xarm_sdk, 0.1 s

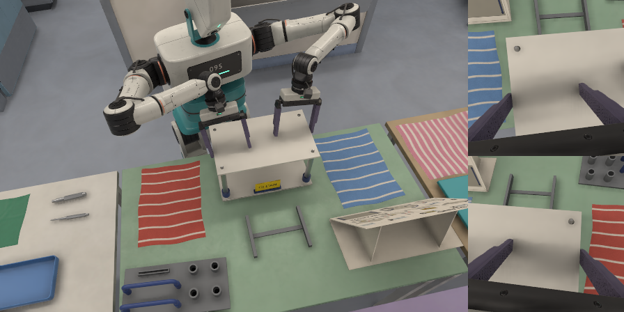R 365 -53 216, 44 3 -90, -25 -96 -15, 128. L 395 192 218, 22 -19 -96, -23 -96 14, 128. Base. Camera 1022 -284 1142, -55 20 -81, 41 91 -5
right.set_servo_cartesian([364.7, -52.6, 215.6, -170.6, -24.3, -18.6])
right.set_gripper_position(850)
left.set_servo_cartesian([394.7, 191.9, 217.6, 171.9, -14.9, -11.4])
left.set_gripper_position(850)
base.move(0.0, 0.0, 0.0)

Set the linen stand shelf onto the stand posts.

right.set_servo_cartesian([366.1, -44.9, 213.5, -169.4, -24.3, -18.4])
left.set_servo_cartesian([392.0, 183.6, 214.5, 170.5, -15.3, -11.9])
